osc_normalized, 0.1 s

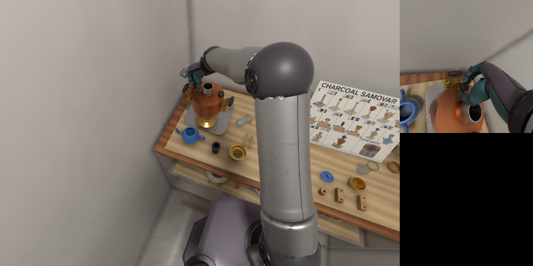R 569 410 258, 0 0 -100, 64 76 0, 29, tips 15 25 124, 24 69 126, 6 69 126, -10 41 65, -21 39 59. Base. Camera 6 180 857, 48 18 -86, 35 -94 0

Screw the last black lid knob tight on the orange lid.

[0.000, 0.000, 0.000, 0.000, 0.000, 0.000, 0.58, 0.000, 0.012, 0.003, 0.000, -0.019, 0.000, 0.000, -0.019, 0.000, 0.000, -0.007, 0.006, -0.001, -0.001, 0.007, 0.000, 0.000, 0.000]
